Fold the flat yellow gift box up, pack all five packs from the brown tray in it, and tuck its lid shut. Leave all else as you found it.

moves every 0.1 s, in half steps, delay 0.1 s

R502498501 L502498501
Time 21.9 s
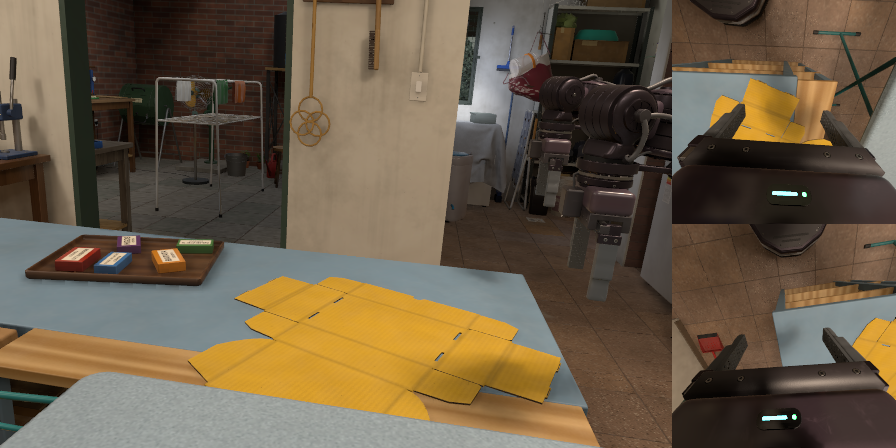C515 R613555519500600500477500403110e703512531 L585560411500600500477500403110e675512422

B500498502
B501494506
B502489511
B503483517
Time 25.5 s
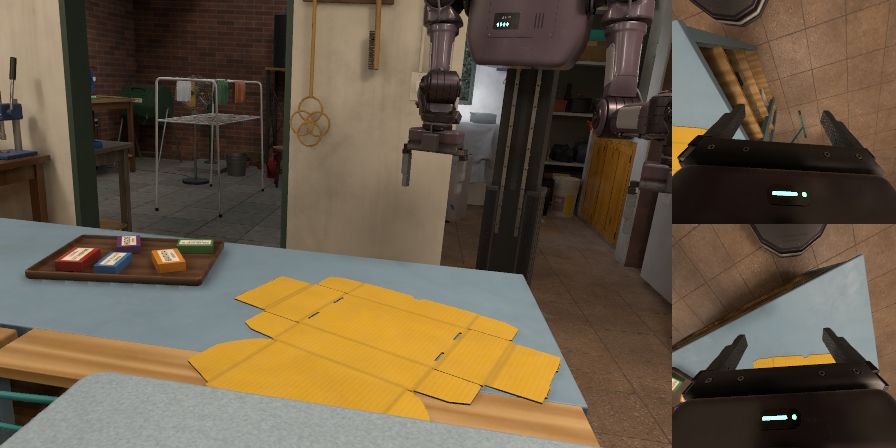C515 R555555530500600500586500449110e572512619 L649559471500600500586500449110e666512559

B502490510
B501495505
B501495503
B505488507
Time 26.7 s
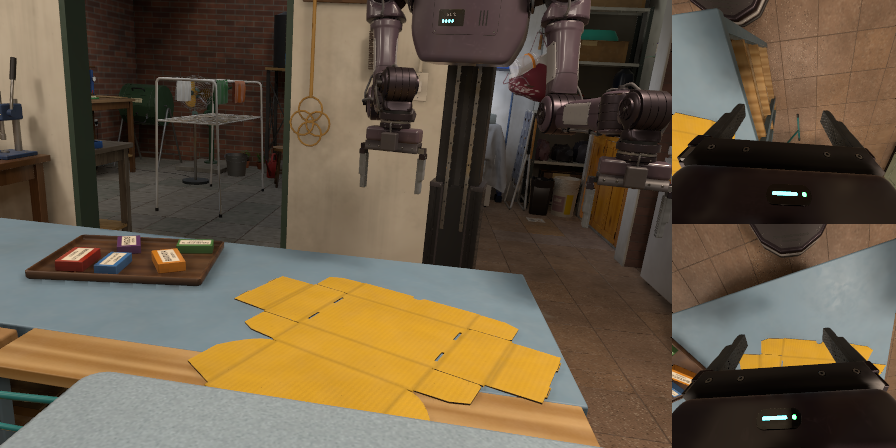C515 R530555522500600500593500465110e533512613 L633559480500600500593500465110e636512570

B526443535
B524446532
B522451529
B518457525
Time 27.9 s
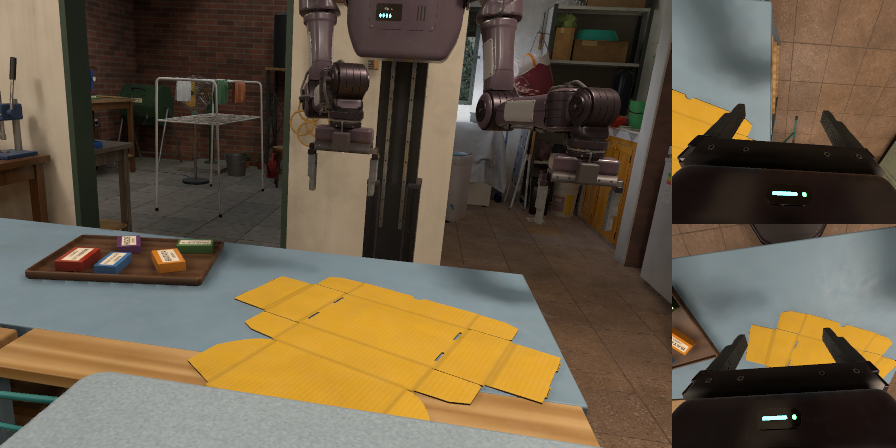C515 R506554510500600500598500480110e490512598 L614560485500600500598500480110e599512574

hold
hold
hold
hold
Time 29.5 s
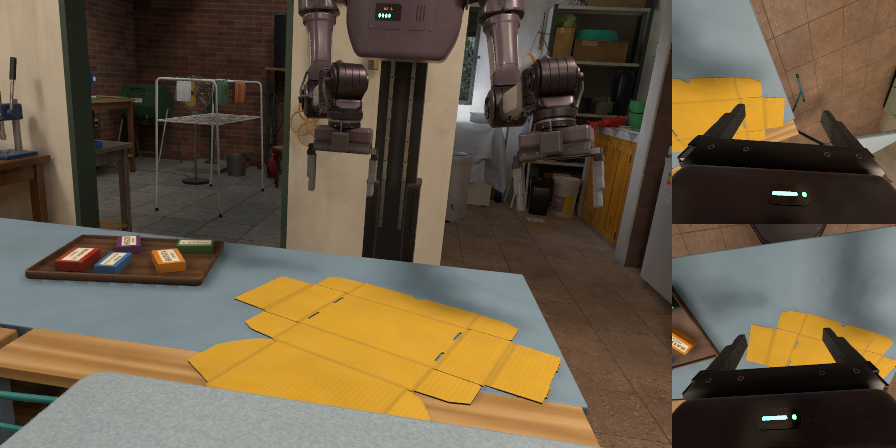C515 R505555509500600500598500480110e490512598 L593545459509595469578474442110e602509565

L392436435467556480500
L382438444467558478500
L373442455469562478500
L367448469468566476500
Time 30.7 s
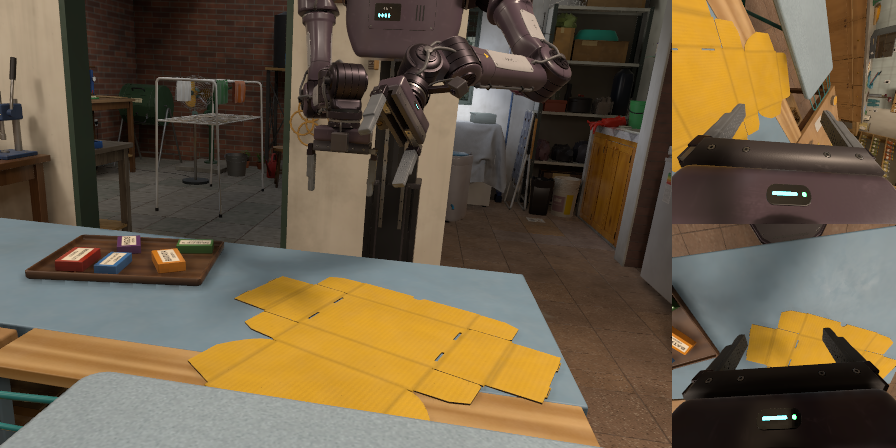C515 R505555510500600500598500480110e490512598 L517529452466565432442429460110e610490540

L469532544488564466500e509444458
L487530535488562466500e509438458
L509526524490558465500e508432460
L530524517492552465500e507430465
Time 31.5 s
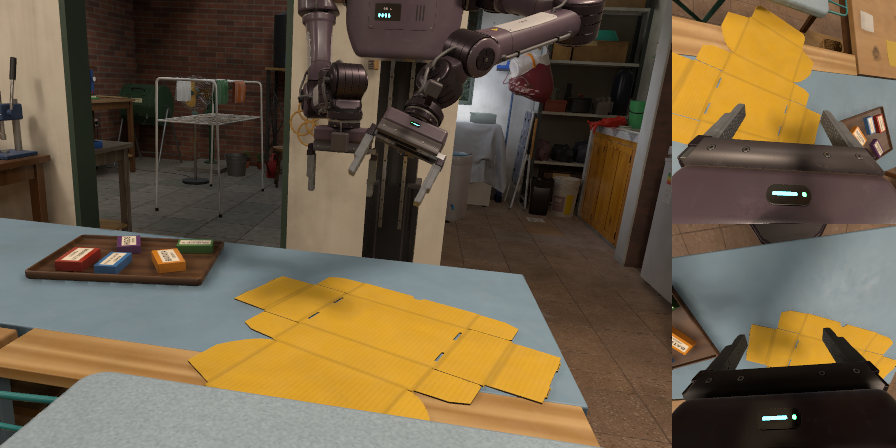C515 R505555509500600500598500480110e490512598 L523542461458580457410470533110e616463525

L585508493502524470500e505446488
L587504492505520474500e504448491
L585500493506514476500e505456495
L579496494504510478500e506464498
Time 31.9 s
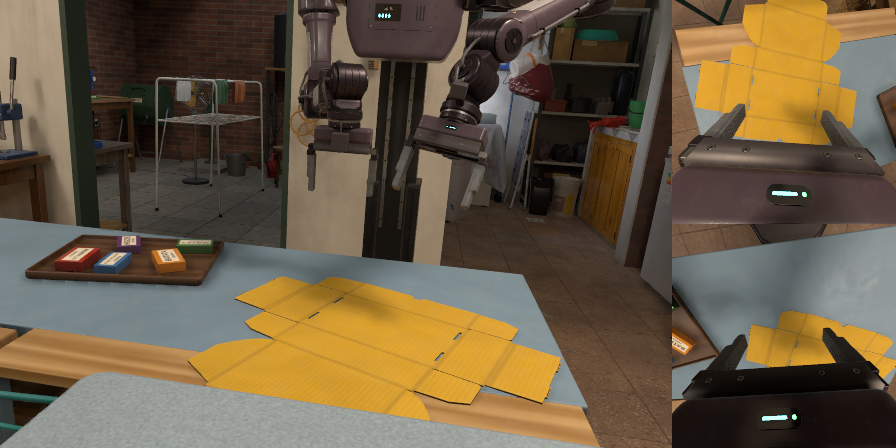C515 R505555510500600500598500480110e490512598 L542544459469589465413489548110e619450523

L570494497505510482500e501468498
L560494498506508486500e499474498
L547494497503504489500e497482497
L535492498502502491500e498486499
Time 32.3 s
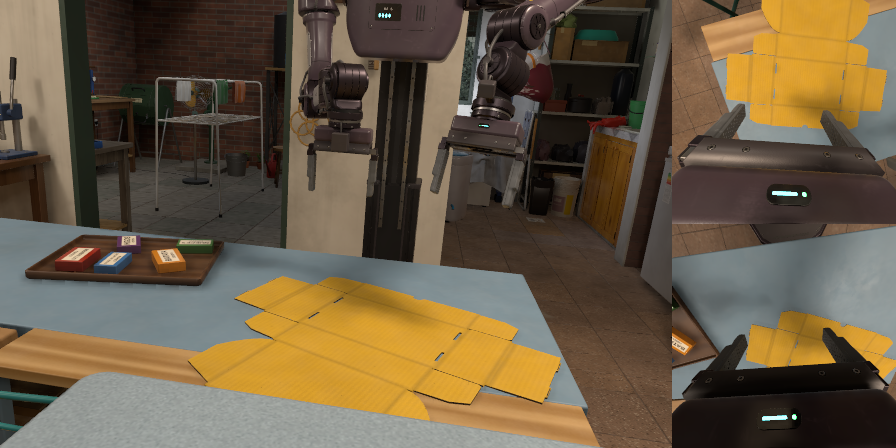C515 R505555510500600500598500480110e490512598 L557543457478593470416497554110e621443523

L521494502503502495500e495494495
L509496504e493494496
Le493500496
hold
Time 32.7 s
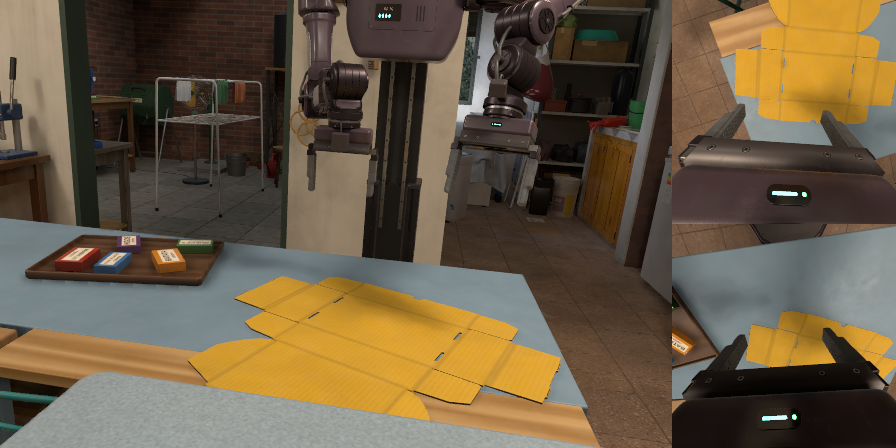C515 R505555509500600500598500480110e490512598 L562543457481594472416499554110e622440523

L499500502
hold
R498498501
R500494494496498501500
R505484480490494503500
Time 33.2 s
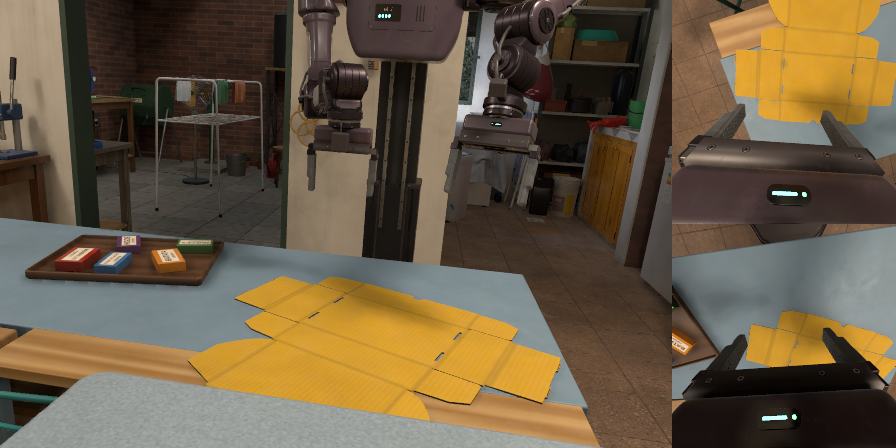C515 R505555509500600500598500480110e490512598 L561543457481594472416499554110e622440523

R509474466483490505500
R514464454475486507500
R523452442469482507500
R532442435465478508500
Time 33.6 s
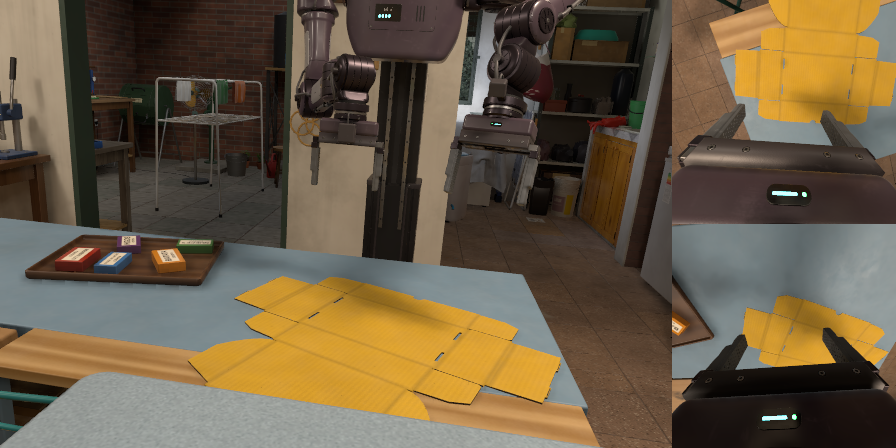C515 R507549502496599488599502487110e487512595 L561543457481594472416499554110e622440523

R543432432461472509500
R554424433457468508500
R566420440455464509500
R578422451455458509500e455470450
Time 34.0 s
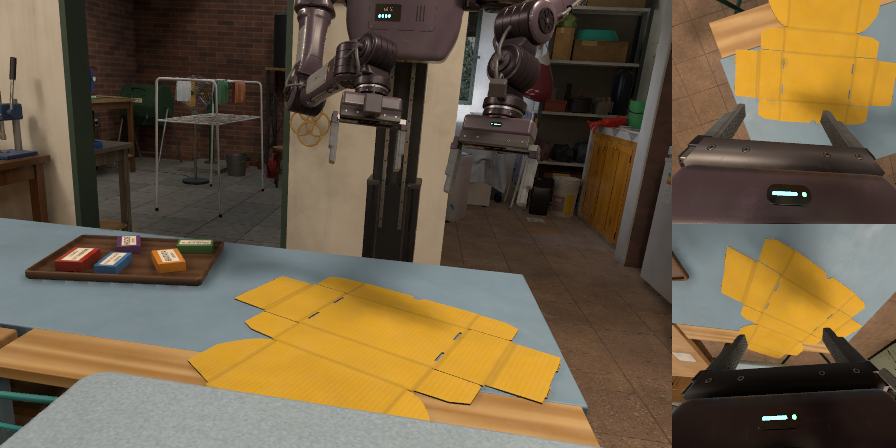C515 R516535486495591459599508506110e480509587 L561543457481594472416499554110e622440523

R586428467457452510500e450464450
R592440487459446509500e449460452
R595456506463442510500e448458454
R593480528472440512500e452452453
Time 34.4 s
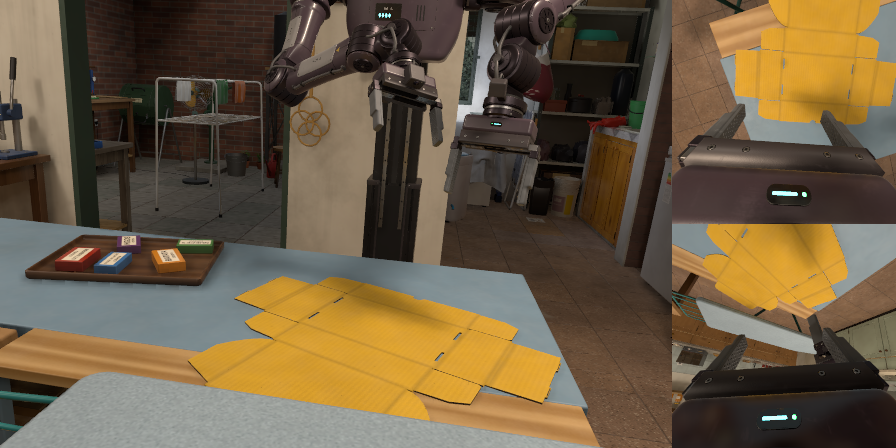C515 R535520478508573432591523536110e468501577 L561543457481594472416499554110e622440523

R590508545482436516500e458448454
R583536560488432522500e470444452
R574562564494430529500e487442447
R564584563497428540500e510440441
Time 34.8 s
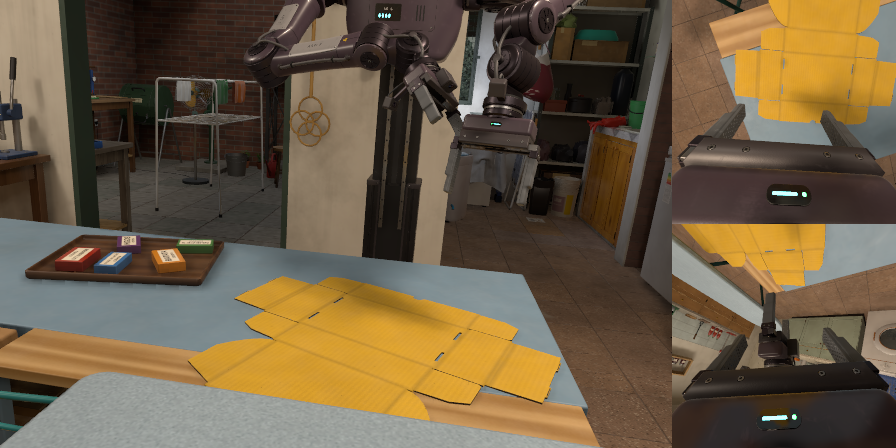C515 R555521486533565431561542568110e459490567 L561543457481594472416499554110e622440523

R549598555498426551500e536438436
R528600540496426559500e554432435
R502588520493428564500e566424438
R473566501493432564500e565418444 L499498504
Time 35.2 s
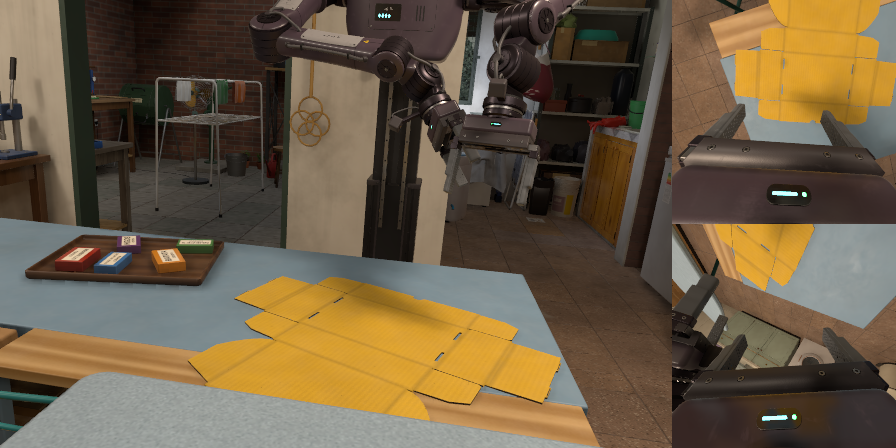C515 R566542497539577450499554584110e465476554 L561543457481594472416499554110e622440523

R445542489494440560500e556416455
R424520482496452553500e543416467
R411502479498464546500e531420477
R403490482503472541500e522426483
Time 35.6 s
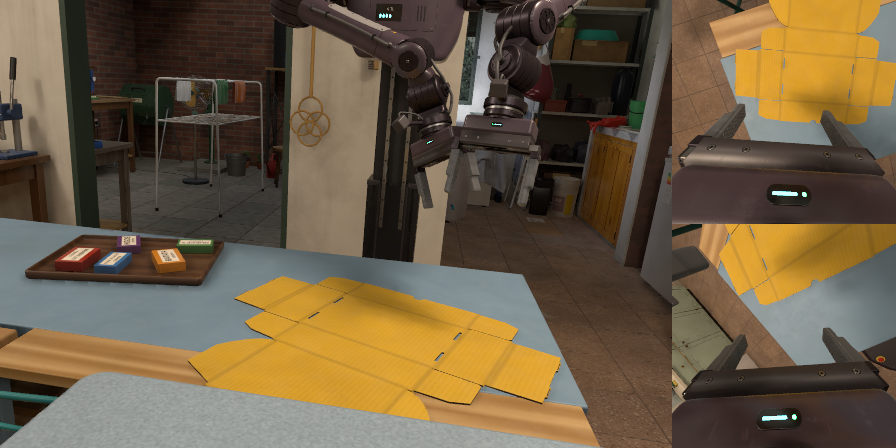C515 R556553495521590461439543567110e476458543 L562543457481594472416499554110e622440523

R402484484506480536500e516432489
R404478485505486534500e515438494
R406474489506490529500e511444495
R413474493507494525500e502450501
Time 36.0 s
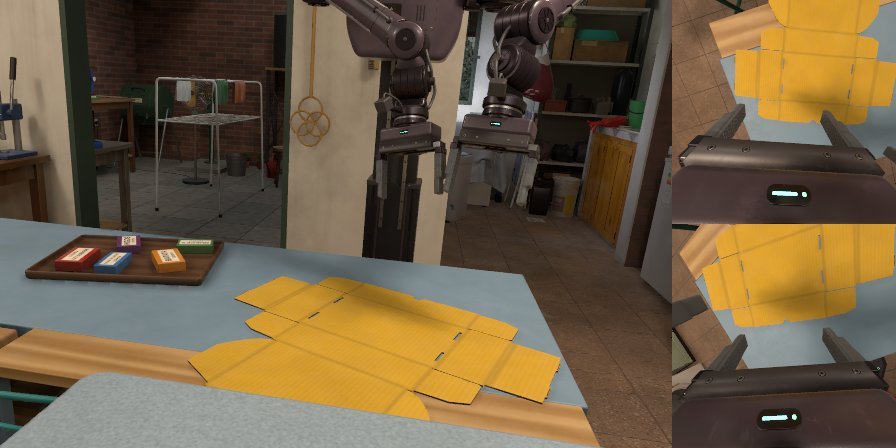C515 R535550490500594466420520556110e479442541 L561543457481594472416499554110e622440523

R424474494504498522500e502464501
R436476495503500518500e507468502
R449480498504500513500e507476502
R465486500503500510500e504490501
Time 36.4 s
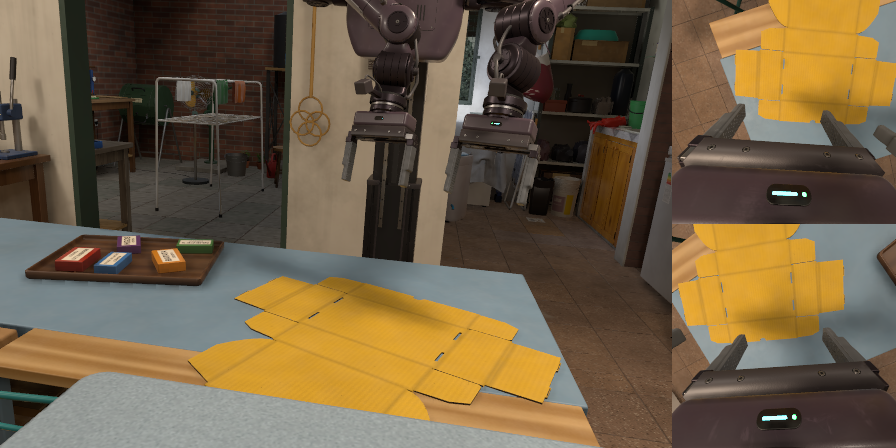C515 R518544489485594470416504554110e479432541 L561543457481594472416499554110e622439523

R482492501e506494500
R492496502e504502499
Re502504499
hold
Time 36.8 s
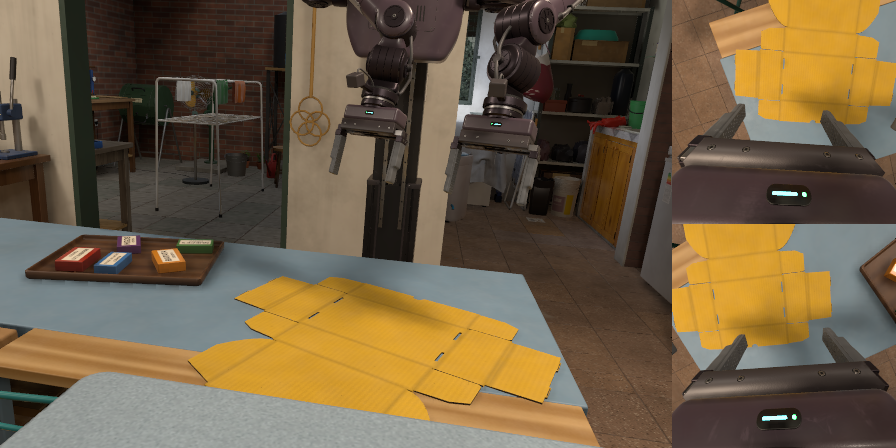C515 R513543488481594471416500554110e479429541 L561543457481594472416499554110e622440523

hold
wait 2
R497498505
hold
R497498505
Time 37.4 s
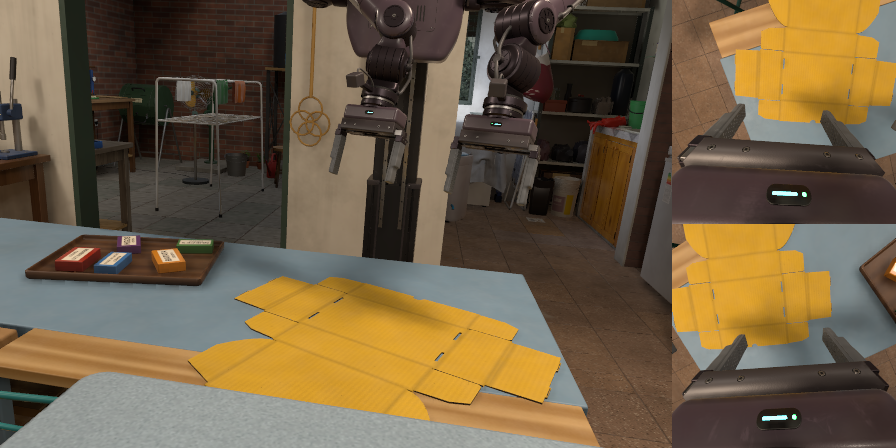C515 R513543488481594471416500554110e479429541 L561543457481594472416499554110e622440523

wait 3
R499500502 L499500502
R499510502e504516499 L499510502e491516496
R499522504e502528499 L499522502e493530498
R499532502e502540499 L499532502e493540498
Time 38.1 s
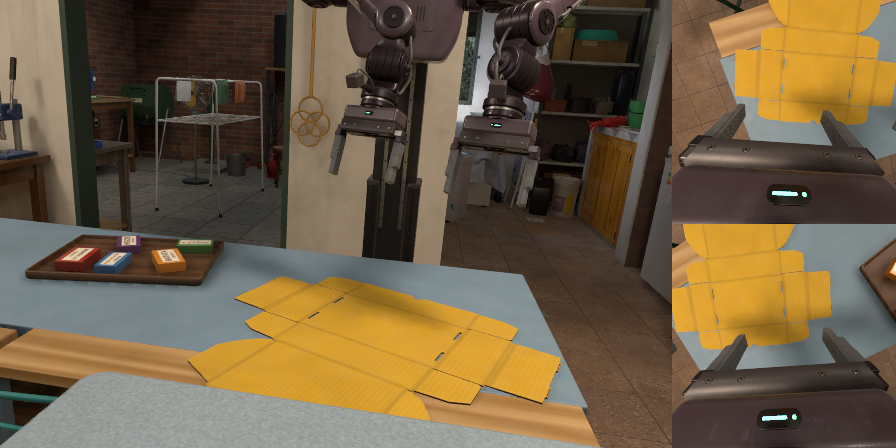C515 R513544489481594471416500554110e479430541 L561544457481594472416499554110e622441523

R499540502e502546499 L499540502e493544498
R497548503e504552499 L499548502e491550496
R497550503e504554499 L499548502e491552496
R499548502e504552499 L499546504e491550496
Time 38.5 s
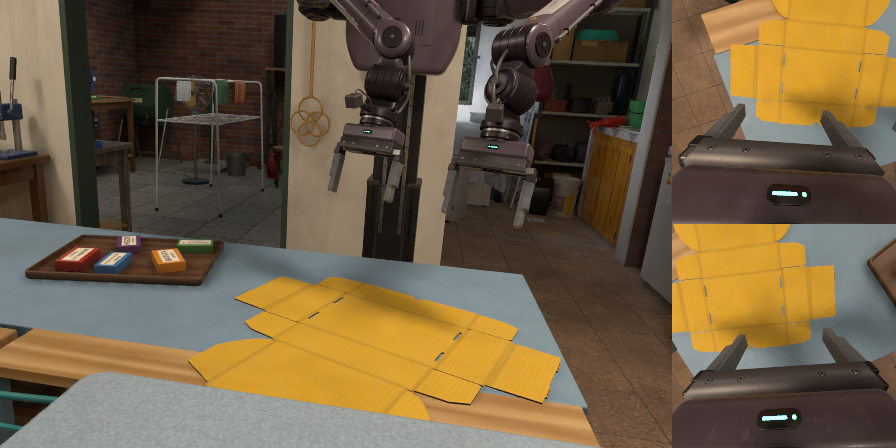C515 R513553489481594471416500554110e479439541 L561553457481594472416499554110e621450523

R499542502e504548499 L497542505e491546496
R499540502e504546499 L499540504e493546498
R499536504e502544499 L499536504e493544498
R499538504e502544499 L499536502e493544498
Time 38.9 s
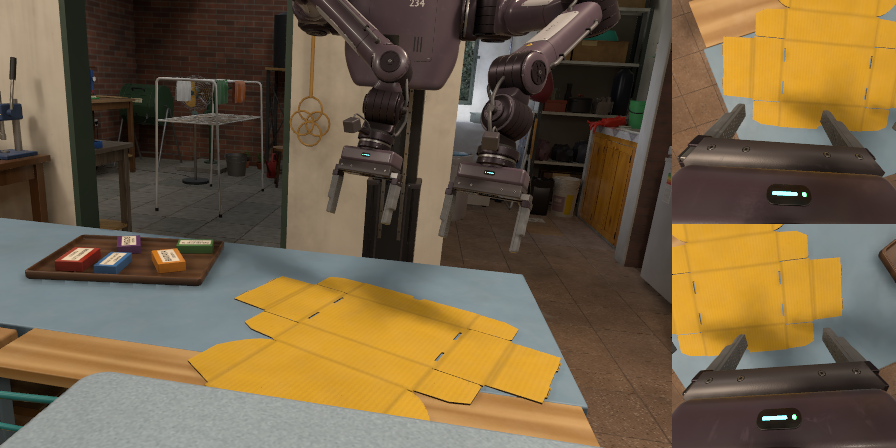C515 R513563488481594471416500554110e479449541 L561564457481594472416499555110e621460523

R499536502e502544499 L499534502e493542498
R499536502e502544499 L499536502e493542498
R499538502e502544499 L499538502e493544498
R497538503e504544499 L499538502e491544498
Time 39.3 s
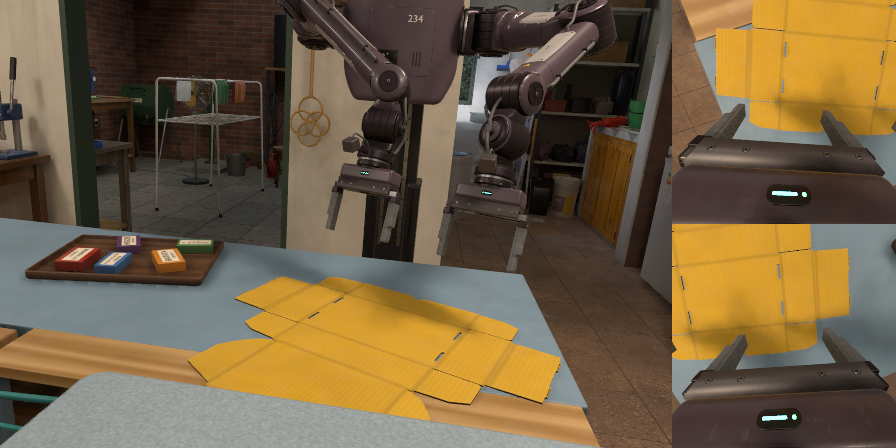C515 R513572489481594471416500554110e479458541 L561572457481594472416499554110e621468523

R499536502e504542499 L499536504e491540496
R499532502e504538499 L499532504e493536498
R499530502e502536499 L499530502e493536498
R499528502e502536499 L499528502e493536498
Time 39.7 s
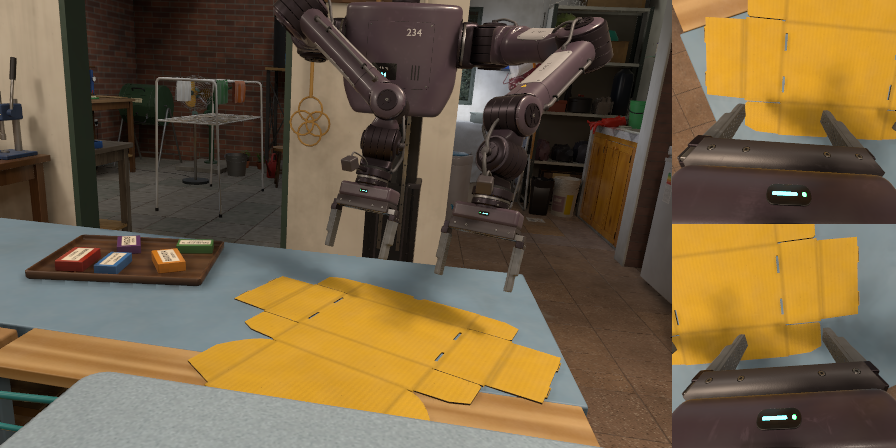C515 R513580489481594471416500554110e479466541 L561580457481594472416499554110e621477523

R499530502e502538499 L499530502e493536498
R499532502e502538499 L499530502e495536495
R499528502e502536499 L499526502e495536497
R499518502e500526500 L499516502e497528497
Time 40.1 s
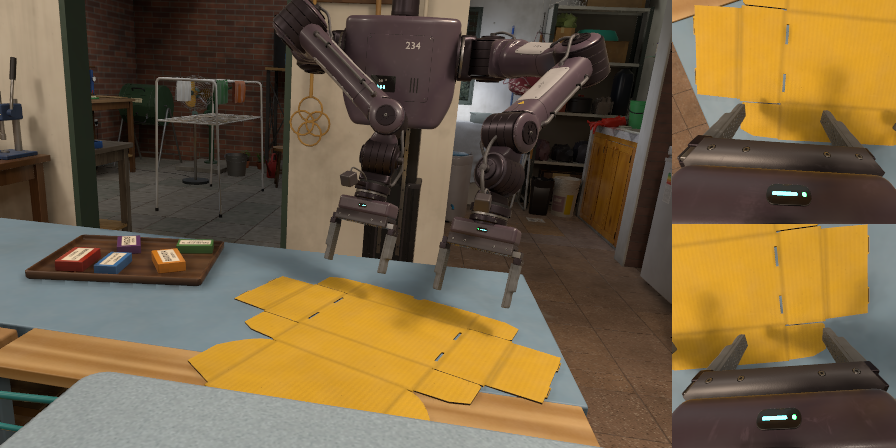C515 R513587489481594471416500554110e479473541 L561588457481594472416499554110e621484523

L499506502
hold
hold
hold
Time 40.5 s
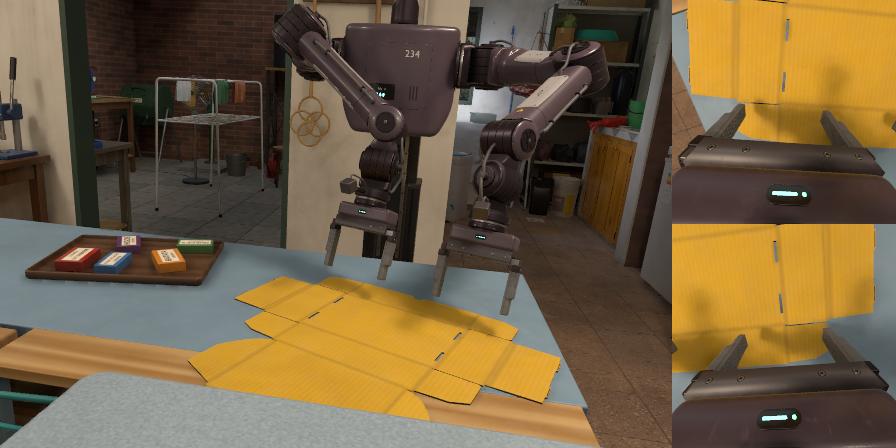C515 R513589489481594471416500554110e479476541 L561590457481594472416499554110e622487523

hold
R499508504 L500508506499500498500
R500518506e501526498 L502518508
R502530506e495542497 L503528510
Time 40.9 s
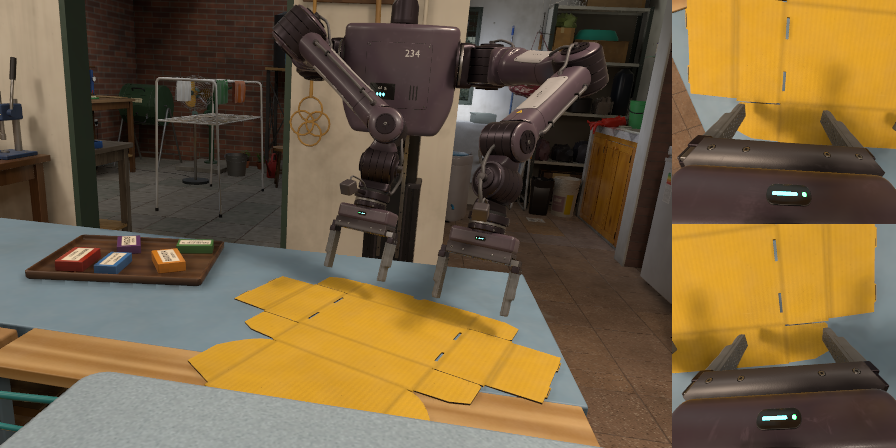C515 R513591489481594471416500554110e479476541 L561591457482594472416500554110e621487523

R502536506e493548498 L505532511500498500500
R501530504e497544497 L504528507
R499522504e498534501 L502522506e491514498
R499512504500498500500e498526501 L499512504e489508497
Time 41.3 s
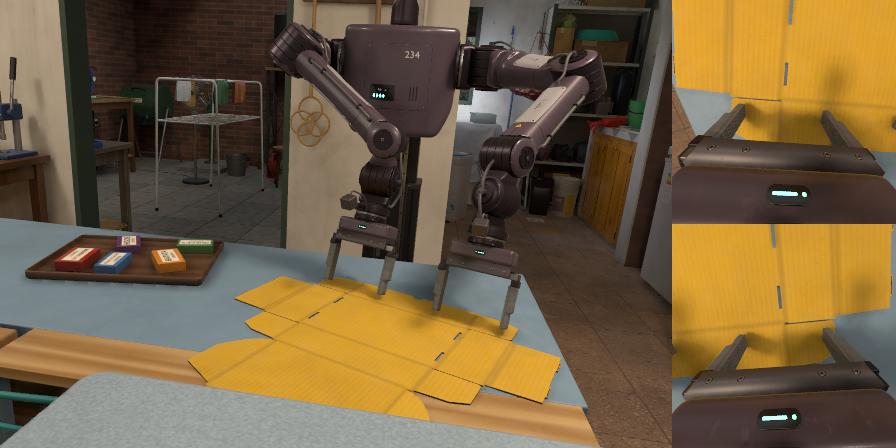C515 R514598489481594471416500554110e478485541 L563598458482594471416500554110e621491523

R499506502e496520501 L499506504e488508495
R499506502500500500500 L499506502499500498500e491510498
Le491506498
hold
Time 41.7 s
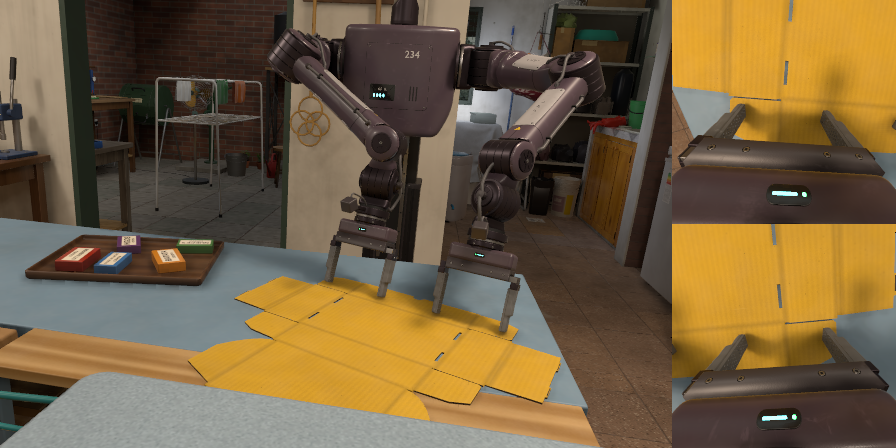C515 R514599489481594471416500554110e477488541 L563599459482594471416500554110e621492523

hold
R496506509 L499504511499498498500
R494506514500498500500 L497504519
R491506526502496499500 L495506533499496498500
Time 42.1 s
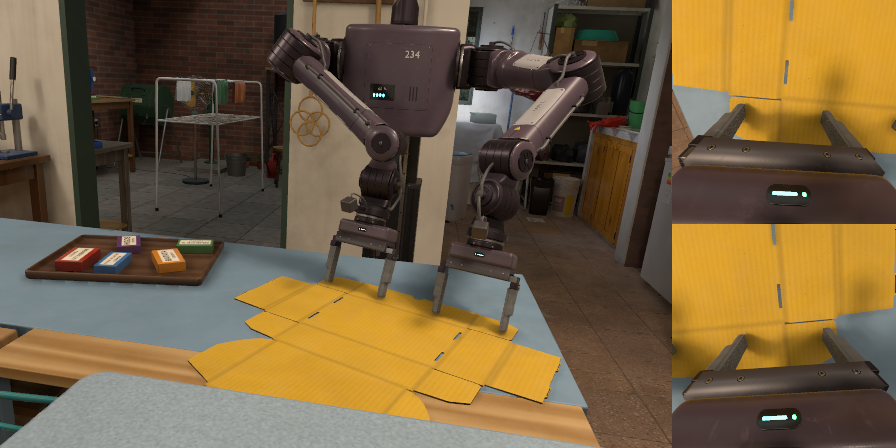C515 R514599490481594470416500554110e476488541 L563599459482594471415500553110e621492523

R487506535502494499500 L492506546499494498500
R483506544502490499500 L493506558501494498500
R481506549502490499500 L493506564501492498500
R481506549502490499500 L492506567501492498500
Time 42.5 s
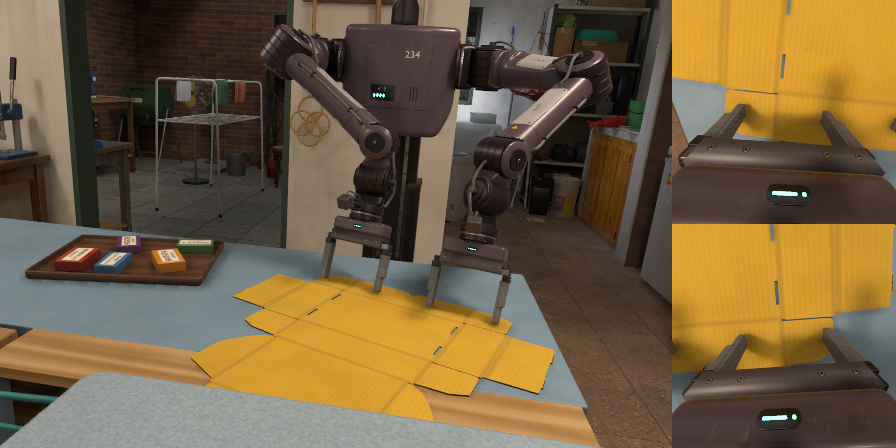C515 R511599496483594470413500549110e472486542 L561599468483594469412500548110e625491524

R481506549502490499500e464504506 L492506567501492498500
R480506547502490499500e457512508 L491506565501492498500
R480506547502492499500e463510510 L491506565501492498500
R480506547502492499500 L492506567501492498500
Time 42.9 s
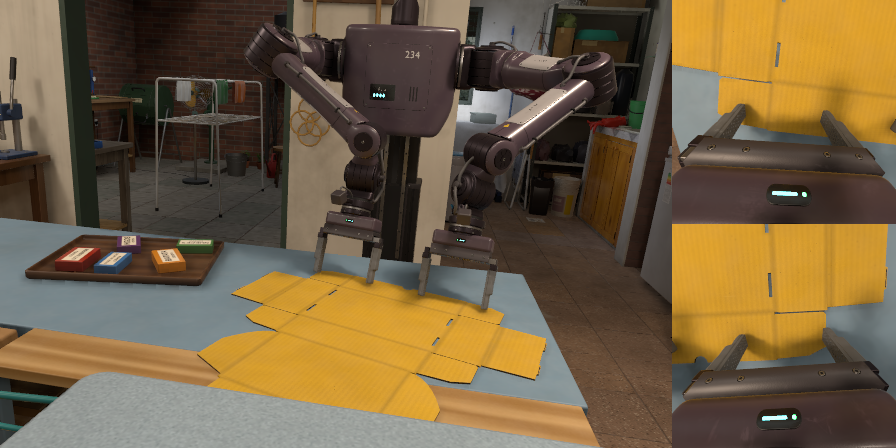C515 R508599505485594468409500542110e464486544 L560599481485594468409500542110e629492526

R483506549502490499500 L494508566501490498500
R482506547502490499500 L492508567501490498500
R482506547502490499500e466508512 L490508567501492498500
R480504547502490501500e463516515 L491508565503492497500
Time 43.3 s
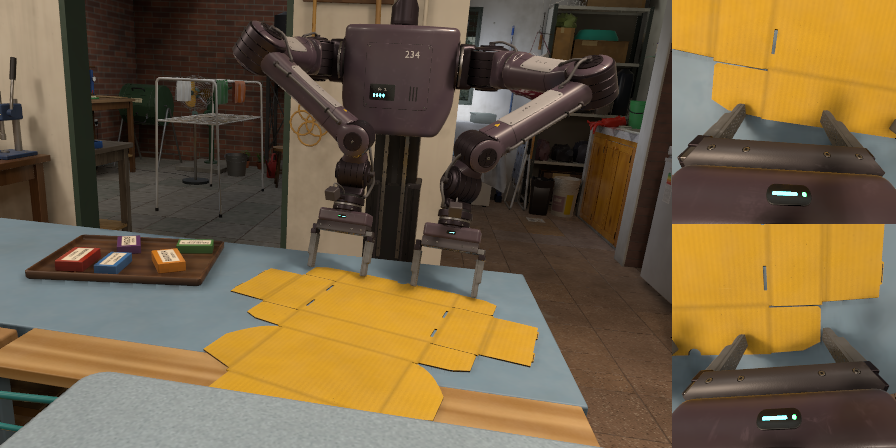C515 R505599514488594467407501536110e457485546 L558599494487593467406499535110e630493527

R480504547502490501500e469510515 L492508567503492495500
R481504545502490501500e472506512 L492506567501492496500
R481504545503490503500e473512514 L490508567501492496500
R481504545503488503500e466520520 L491504563501492498500
